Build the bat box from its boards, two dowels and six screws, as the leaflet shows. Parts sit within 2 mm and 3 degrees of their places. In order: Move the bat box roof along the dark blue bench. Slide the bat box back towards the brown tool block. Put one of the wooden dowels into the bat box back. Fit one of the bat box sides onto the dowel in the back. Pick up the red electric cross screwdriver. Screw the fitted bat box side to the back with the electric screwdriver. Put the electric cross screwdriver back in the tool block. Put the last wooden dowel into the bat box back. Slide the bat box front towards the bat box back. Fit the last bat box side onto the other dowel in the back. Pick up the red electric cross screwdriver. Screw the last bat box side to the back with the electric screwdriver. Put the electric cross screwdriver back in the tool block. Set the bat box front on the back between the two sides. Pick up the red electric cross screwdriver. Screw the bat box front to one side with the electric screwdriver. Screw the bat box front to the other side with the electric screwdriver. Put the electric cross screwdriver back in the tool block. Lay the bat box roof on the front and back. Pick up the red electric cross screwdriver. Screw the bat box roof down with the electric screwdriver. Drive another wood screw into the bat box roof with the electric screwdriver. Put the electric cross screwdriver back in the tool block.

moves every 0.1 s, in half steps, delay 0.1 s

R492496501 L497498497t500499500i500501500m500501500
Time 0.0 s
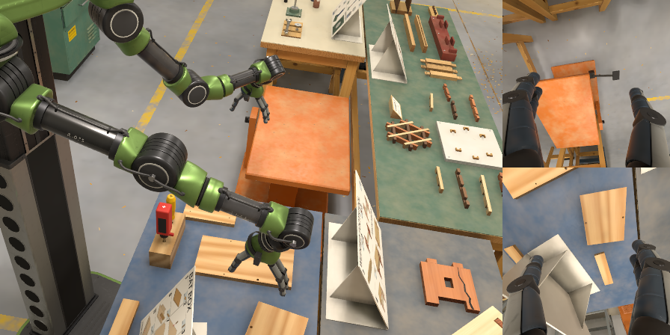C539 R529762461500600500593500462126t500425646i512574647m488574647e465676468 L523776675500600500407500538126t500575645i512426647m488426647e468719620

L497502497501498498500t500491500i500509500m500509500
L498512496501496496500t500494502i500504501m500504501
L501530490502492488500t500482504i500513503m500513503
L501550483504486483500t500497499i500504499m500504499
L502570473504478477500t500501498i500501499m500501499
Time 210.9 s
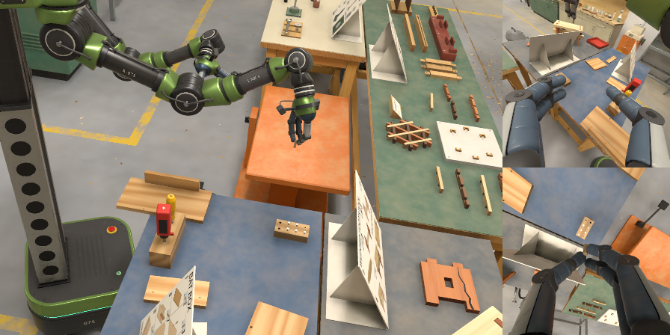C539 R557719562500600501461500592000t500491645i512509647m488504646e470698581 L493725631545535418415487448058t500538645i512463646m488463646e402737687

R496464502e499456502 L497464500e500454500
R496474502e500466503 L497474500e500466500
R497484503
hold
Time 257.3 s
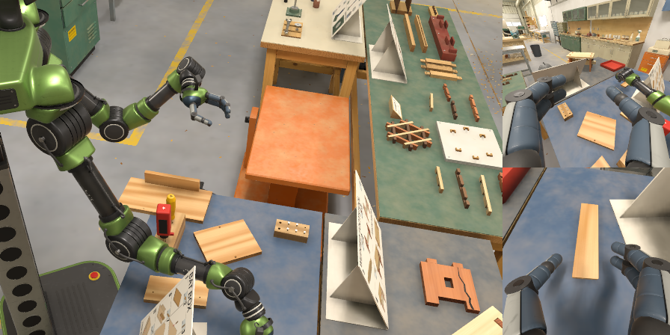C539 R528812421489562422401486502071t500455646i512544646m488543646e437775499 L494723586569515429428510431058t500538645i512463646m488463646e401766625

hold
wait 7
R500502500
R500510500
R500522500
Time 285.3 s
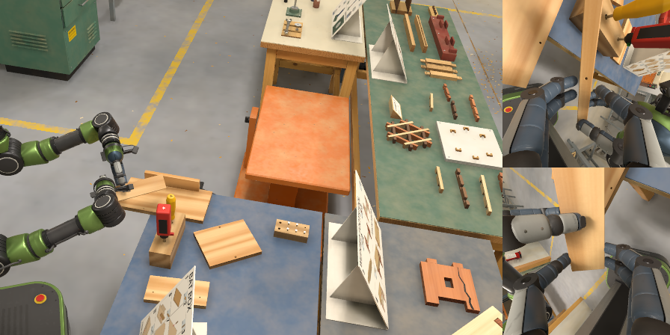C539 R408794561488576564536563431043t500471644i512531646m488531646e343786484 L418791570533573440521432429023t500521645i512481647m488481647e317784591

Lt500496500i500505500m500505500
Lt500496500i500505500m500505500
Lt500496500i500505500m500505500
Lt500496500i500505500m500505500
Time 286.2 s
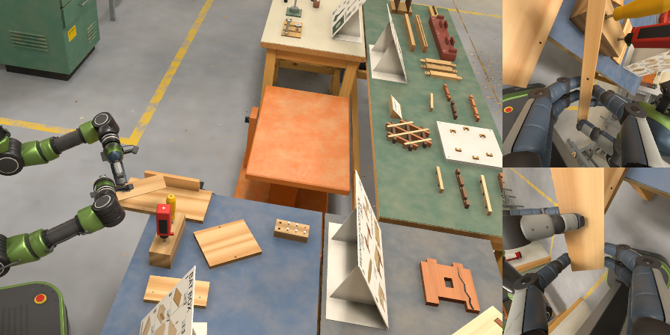C539 R408794561488576564536564432043t500470645i512531646m488531646e343786484 L418791570533573440521432429009t500514644i512487646m488487646e317784591

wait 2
Rt500517496i500484496m500484496 Lt500471483
Rt500501500i500499500m500499500
Rt500499500i500501500m500501500
Rt500498500i500503500m500503500
Rt500497500i500504500m500504500
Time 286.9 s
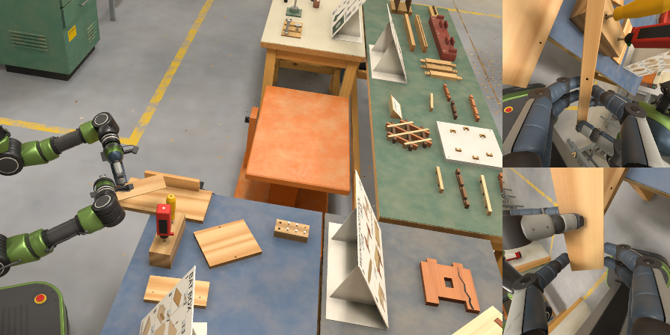C539 R408794561488576564536563432047t500467645i512532646m488532646e343786484 L418791570533573440520433429009t500514644i512487646m488487646e317784591

Rt500492500i500508500m500508500
Rt500488500i500509500m500509500
Rt500491500
Rt500496500
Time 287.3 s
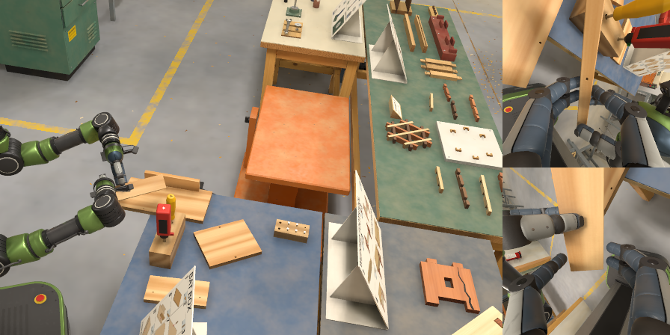C539 R408794561488576564536563432065t500458645i512540646m488540646e343786484 L418791570533573440521432429009t500514644i512487646m488487646e317784591

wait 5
R498498499
R498496496
R501488490
R501476480
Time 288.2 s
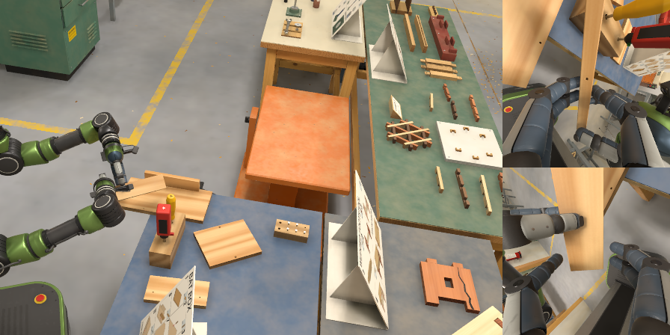C539 R408793561488576564536563432069t500456645i512542646m488542646e343786484 L418791570533573440521432429009t500514644i512487646m488487646e317784591

R503466471
R504460467
R503462469
R502470476
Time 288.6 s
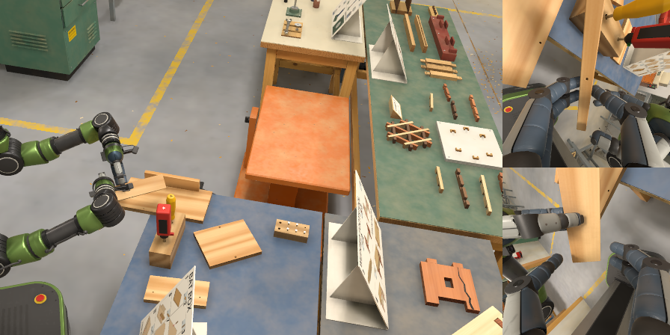C539 R409788556488576564536564432069t500456645i512542646m488542646e345786484 L418791570533573440521432429009t500514644i512487646m488487646e317784591

R501480483
hold
hold
hold
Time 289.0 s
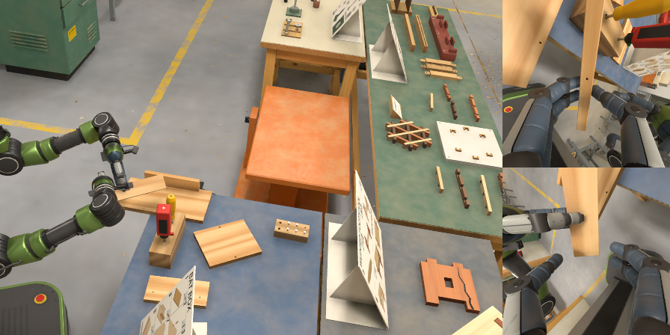C539 R410785554488576564536563432069t500456645i512542646m488542646e345786484 L418791570533573440521432429009t500514644i512487646m488487646e317784591

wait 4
R502514488500506506500 L504498501503500497500
R505528478499510510500 L512498505506502492500i500527486m500527486
R507528477 L524496512511504483500
R503518484 L537496518517508477500
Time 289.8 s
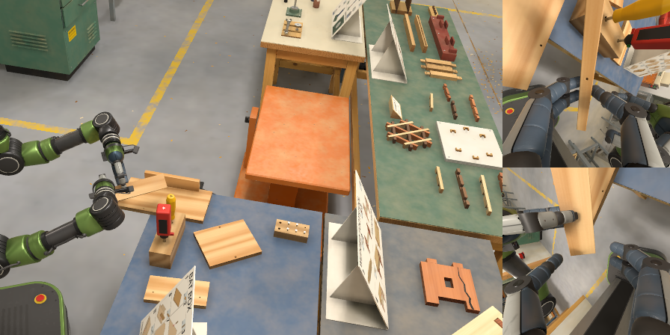C539 R411788552487575564531565430069t500456645i512542646m488542646e344786483 L420791571535573442518434427009t500514644i512487646m488487646e318784591

L550496524523510470500
L558496528528512466500
L562492529531514463500
L562492529532514462500
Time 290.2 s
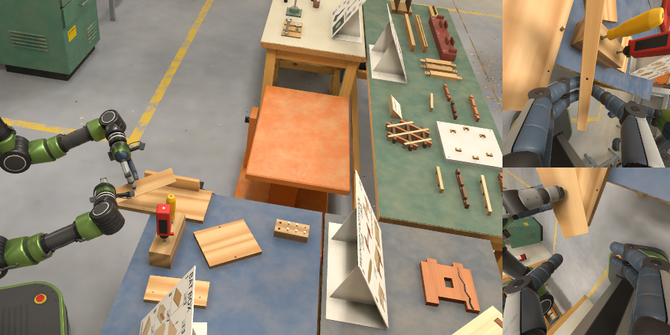C539 R411789551487575564530565430069t500456645i512542646m488542646e344786483 L429791575544574450502443418009t500514644i512487646m488487646e325782593

L560490528532516462500
L559490526531518463500
L559490524533518465500
L557490522533520465500
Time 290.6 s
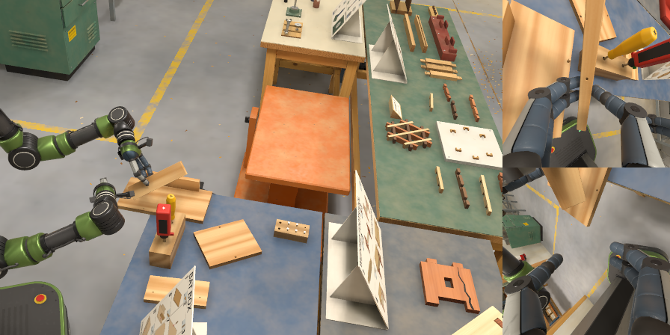C539 R411789551487576564530565430069t500456645i512542646m488542646e344786483 L440790580555572458484460410009t500514644i512487646m488487646e332780595

L557490522533520465500
L554490522531522466500
L553490521533522468500t500472484m500527485
L550490519533524468500
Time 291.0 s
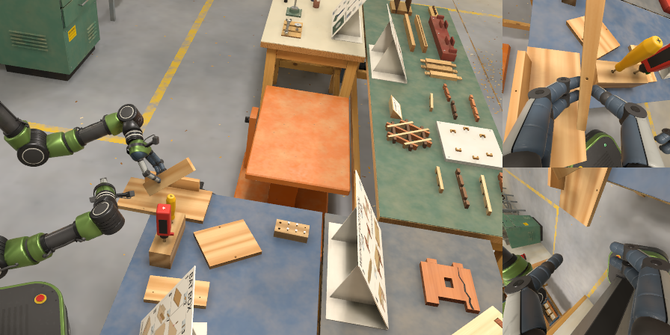C539 R411789551487576564530565430069t500456645i512542646m488542646e343786483 L449788584564568464467481407009t500514644i512487646m488487646e339776597

L548490517533526470500
L545492518533526470500
L544494516532528472500
L542494515533528473500
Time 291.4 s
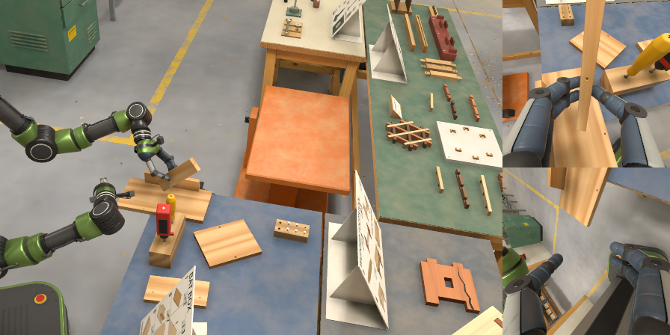C539 R411789551487576564530565430069t500456645i512542646m488542646e343786483 L457787587570563466453505412009t500514644i512488646m488487646e346772598

L541494514533530473500
L538494514533530476500
L535496514533530476500
L532498514532532477500
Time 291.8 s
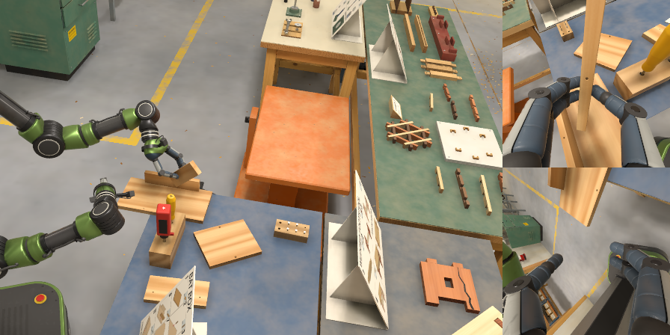C539 R411789551487576564530565430069t500456645i512542646m488542646e343786483 L464787589573560466441528424009t500514644i512488646m488487646e353768600

L530500515532532477500
L530498515534534479500
L525500514534534482500
L522502514534534482500
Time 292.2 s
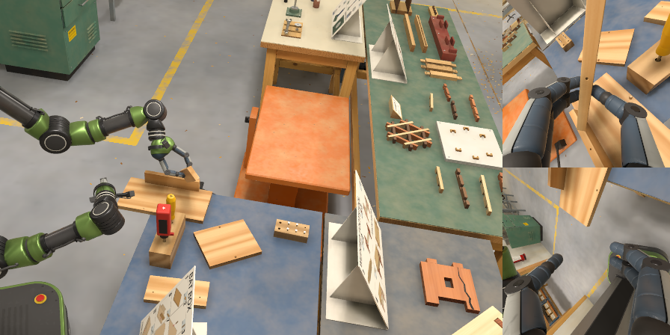C539 R411789551487576564530565430069t500456645i512542646m488542646e343786483 L469787592573557463433548443009t500514644i512488646m488487646e358763601

L518502516534534484500
L517504517533534486500
L515504516533536486500
L513506516533536489500
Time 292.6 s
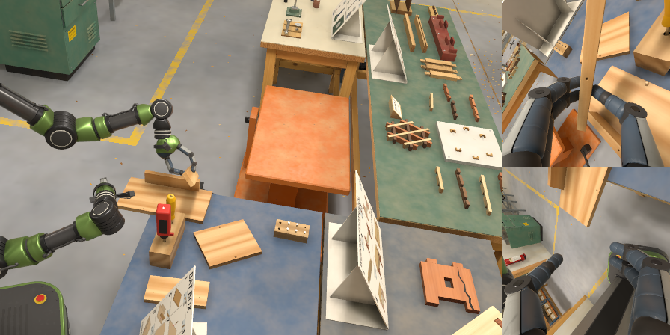C539 R411789551487576564530565430069t500456645i512542646m488542646e343786483 L473788594570559459429562467009t500514644i512488646m488487646e363758601

L510506513533538489500
L507506514535538490500
L505506512533538492500
L504506511533538492500
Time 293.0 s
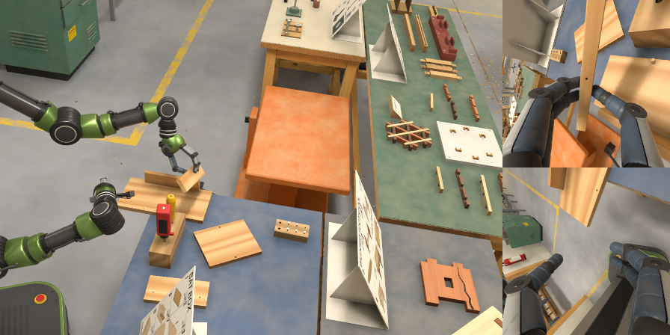C539 R411789551487576564530565430069t500456645i512542646m488542646e343786483 L474790597564563456429570495009t500514644i512488646m488487646e367754602

L501506511532538493500
L498508509534538494500
L496508507532538496500
L495510503533540499500
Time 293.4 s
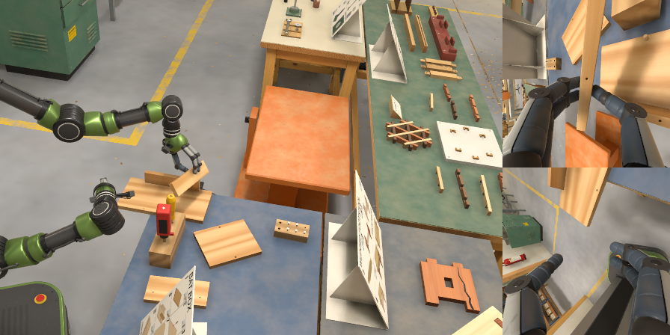C539 R411789551487576564530565430069t500456645i512542646m488542646e343786483 L474791598557569455433571523009t500514644i512488646m488487646e370751601

L493508502533540499500
L491508498531540500500
L490508494531540500500
L488508490530542502500
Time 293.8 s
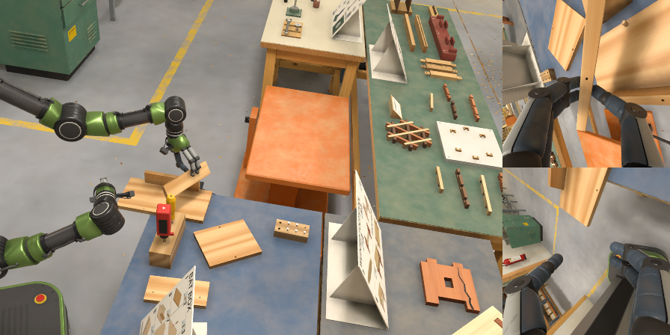C539 R411789551487576564530565430069t500456645i512542646m488542646e343786483 L473793598547577456442564550009t500514644i512488646m488487646e373748598

L486508488530542502500
L485508484529542503500
L483508480529542503500
L481510476529542506500
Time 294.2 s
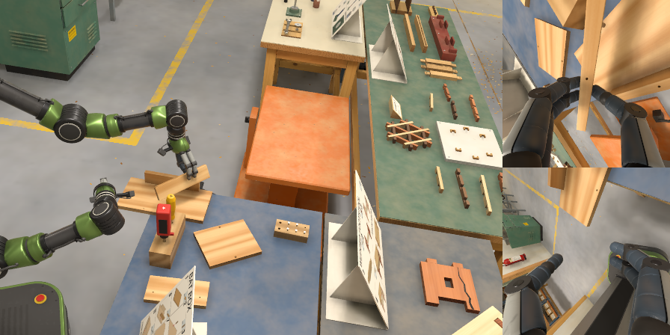C539 R411789551487576564530565430069t500456645i512542646m488542646e343786483 L471795596535584459455553572009t500514644i512488646m488487646e374748595

L479510472529542506500
L477510468528542508500
L476508464526542509500
L474508460526542509500
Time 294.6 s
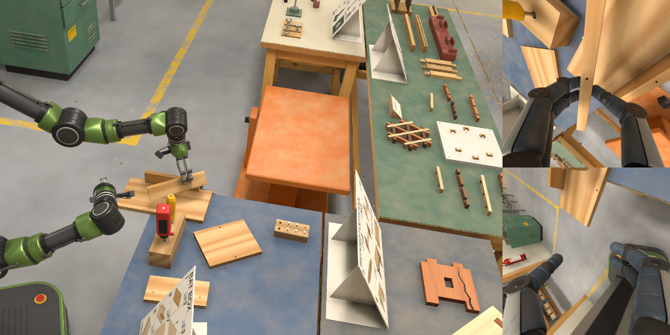C539 R411789551487576564530565430069t500456645i512542646m488542646e343786483 L468797591522591466473539588009t500514644i512488646m488488646e374748589

L472508455525542511500
L469508450525544511500
L466508447527544512500
L464510446524542512500
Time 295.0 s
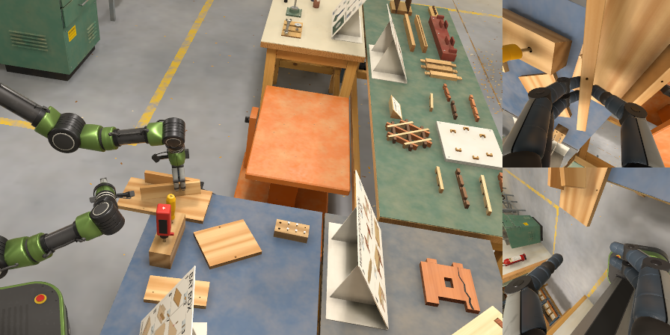C539 R411789551487576564530565430069t500456645i512542646m488542646e343786483 L463799584509596476493525597009t500514644i512488646m488488646e373750583

L466516447522538511500
L469522456518532510500
L477528468512522508500
L483532480508514506500
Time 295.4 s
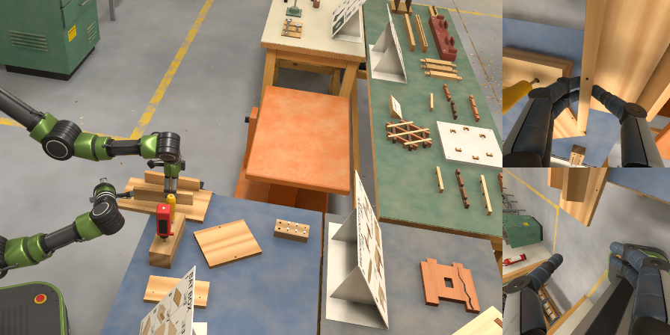C539 R411789551487575564530565430069t500456645i512542646m488542646e343786483 L458802576500599485511514598009t500514644i512488646m488488646e371752577

L491528489
L494520495
L497510500
hold
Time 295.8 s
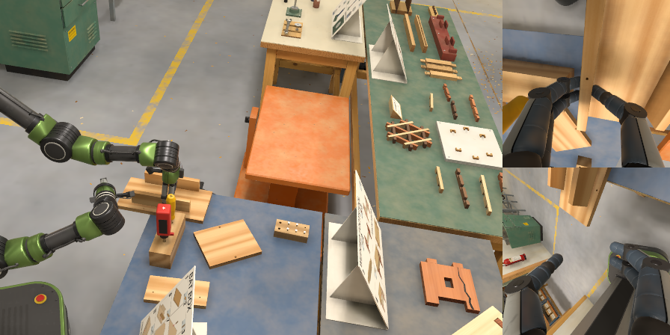C539 R411789551487575564530565430069t500456645i512542646m488542646e343786483 L457807575498599487514513598009t500514644i512488646m488488646e370752576

hold
Lt500472485i500527485
L497498500
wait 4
R497498503 L496498502
hold
hold
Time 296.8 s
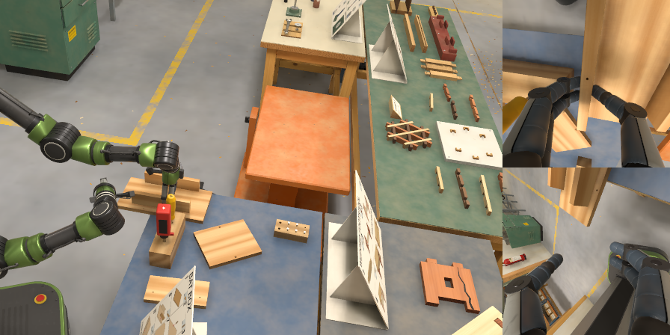C539 R411789551487575564530565430069t500456645i512542646m488542646e343786483 L457807575498599487514513598009t500514644i512488646m488488646e370752576

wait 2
L499500502501502498500
L499502502503502500500
L499508502
L497510500
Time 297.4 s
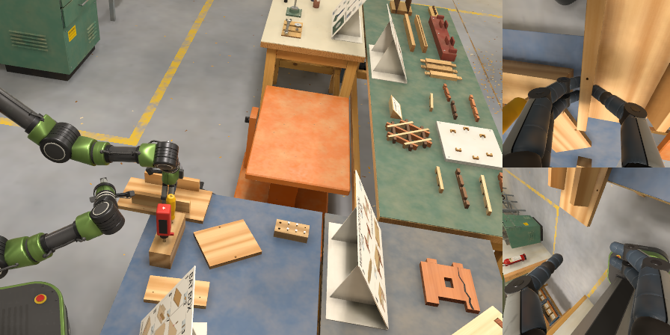C539 R411789551487575564530565430069t500456645i512542646m488542646e343786483 L457807575498599488514512598009t500514644i512488646m488488646e370752575

L497514500502500501500
L497512500
L497510500
L497506500
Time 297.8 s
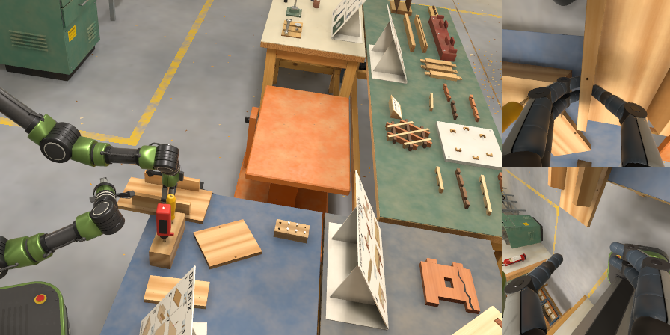C539 R411789551487575564530565430069t500456645i512542646m488542646e343786483 L457810575497599489514512598009t500514644i512488646m488488646e370752575

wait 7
Lt500485494i500515494m500515494
L499500502t500501500i500501500m500501500
L499498502t500501500i500499500m500499500
L499498502501500498500t500502500i500497500m500497500
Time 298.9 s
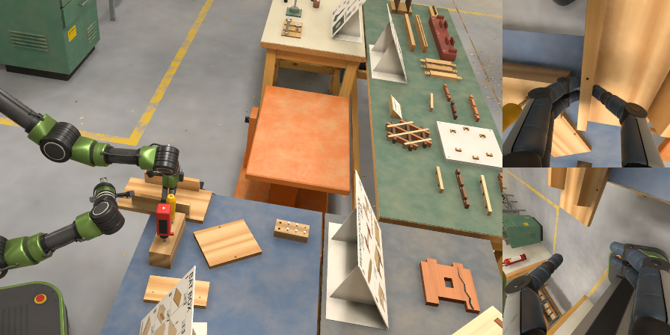C539 R411789551487575564530565430069t500456645i512542646m488542646e344786483 L457810575497599489514512598013t500516644i512486646m488486646e370752575

L499494502t500503500i500497500m500497500
L497488500t500508500i500491500m500491500
L496472502t500508501i500491500m500491500
L496458502
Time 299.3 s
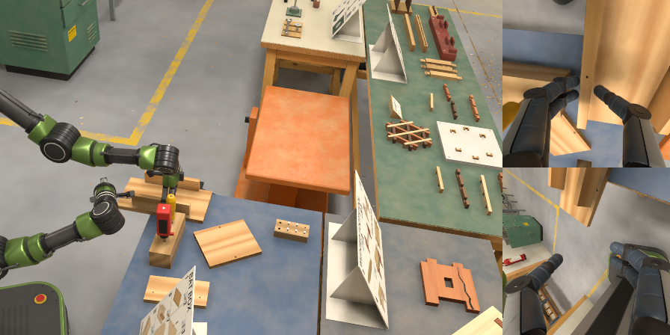C539 R411789551487575564530565430069t500456645i512542646m488542646e344786483 L457808575498599489514511598027t500523645i512479646m488479647e370752575

L497452500
L497456500500502500500
L497470500500506500500t500501500
L496484499500514500500
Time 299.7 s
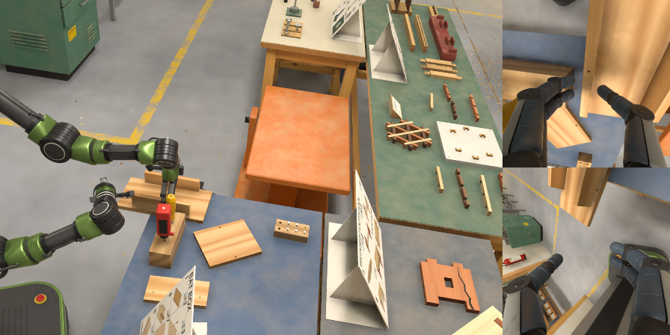C539 R411789551487575564530565430069t500456645i512542646m488542646e343786483 L457802575498599489516511598033t500525645i512475646m488475647e370752575

L496494499500524500500
L494498498500534500500
L494498498500540500500
L493498496500544500500
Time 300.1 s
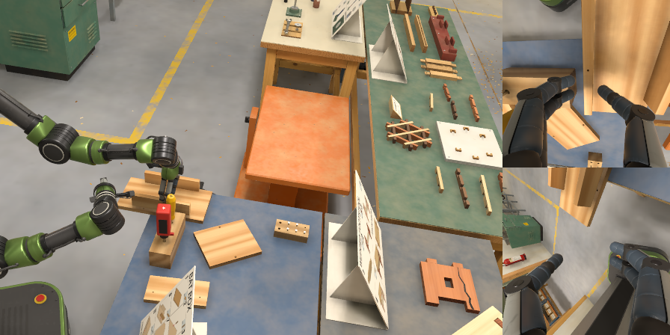C539 R411789551487575564530565430069t500456645i512542646m488542646e344786483 L457801575496599490531511594033t500526645i512475646m488475647e368754575

L493498496500544500500
L494498495500544500500
L494498495500544500500
L493498496500544500500
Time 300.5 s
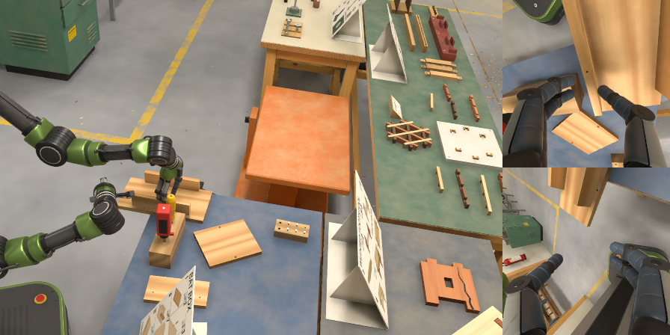C539 R411789551487575564530565430069t500456645i512542646m488542646e344786483 L456801574493599491553511584033t500526645i512475646m488475647e366757576

L494498498500544500500
L494498498500544500500
L494500498500544500500
L493498496500544500500
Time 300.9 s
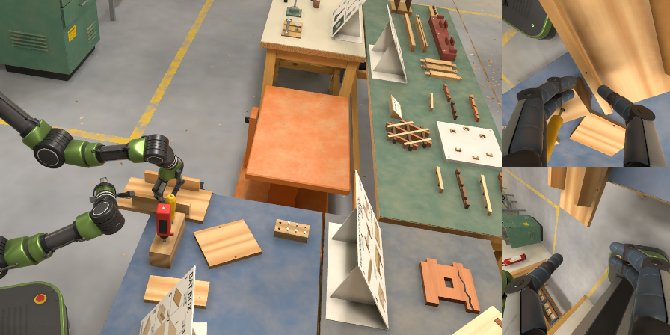C539 R411789551487575564530565430069t500456645i512542646m488542646e344786483 L455801573491599493572511568033t500526645i512475646m488475647e363760576

L493498496500544500500
L494498495500544500500
L494500498500542500500
L494498498500538500500
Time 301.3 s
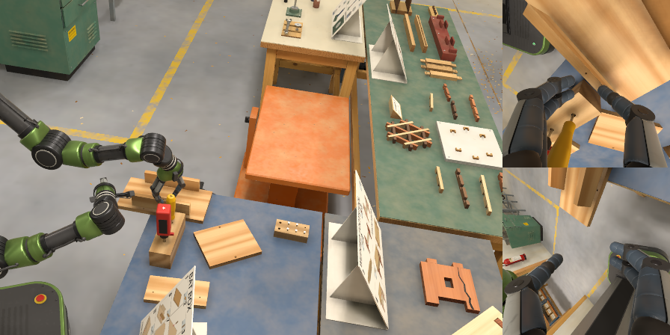C539 R411789551487575564530565430069t500456645i512542646m488542646e344786483 L455801573489599496587511548033t500526645i512475646m488475647e361762577

L496500499500528500500
L496502499498518499500
L496510499
L497516500
